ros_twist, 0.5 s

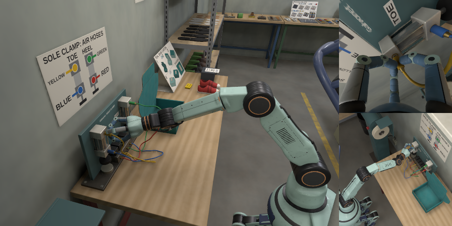R 758 146 239, 89 40 -20, -45 79 -41, 7, tips 0 -4 124, 14 10 133, -13 3 132. Base. Camera 311 755 810, 24 -80 -55, -96 -29 1

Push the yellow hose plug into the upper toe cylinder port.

twist: {linear: {x: 0.003, y: 0.000, z: 0.000}, angular: {x: 0.00, y: 0.00, z: 0.00}}
gripper: {position: 0.000}
thumb: {thumb_x: 0.000, thumb_y: -0.001, thumb_z: 0.003}
index: {index_x: 0.006, index_y: 0.004, index_z: 0.008}
middle: {middle_x: -0.010, middle_y: -0.002, middle_z: 0.008}
cmd_vel: {linear: {x: 0.000, y: 0.000}, angular: {z: 0.000}}
